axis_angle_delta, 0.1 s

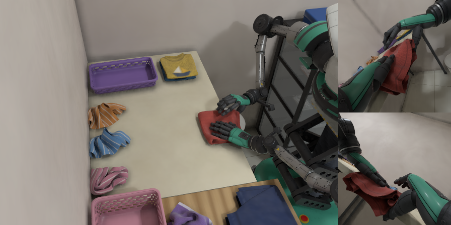R 455 -148 774, 77 36 -52, 47 23 85, 90, tips 15 -5 125, 21 99 126, 4 102 126, -13 100 121, -28 100 104. L 466 -51 717, 26 -34 -90, -55 72 -43, 29, tips 55 -104 74, 27 -143 97, 4 -153 102, -18 -145 97, -40 -122 86. Base. Camera 899 788 1772, -14 -71 -69, -98 20 0

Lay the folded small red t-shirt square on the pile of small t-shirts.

right position: -0.2 -0.1 0.1; rotation: 0.35 0.85 0.40 0.1; gripper: 8.0; thumb: 0.0 0.2 -0.1; index: 0.0 -0.7 -0.1; middle: 0.0 -1.0 0.0; ring: 0.0 -0.6 0.0; little: 0.0 -0.6 0.2
left position: 0.0 0.0 -0.2; rotation: 0.83 0.55 -0.10 0.6; gripper: 2.8; thumb: 0.1 0.0 0.0; index: 0.1 0.2 0.2; middle: 0.1 0.1 0.2; ring: 0.0 0.0 0.0; little: 0.0 -0.1 -0.1
base: 0.0 0.0 0.0
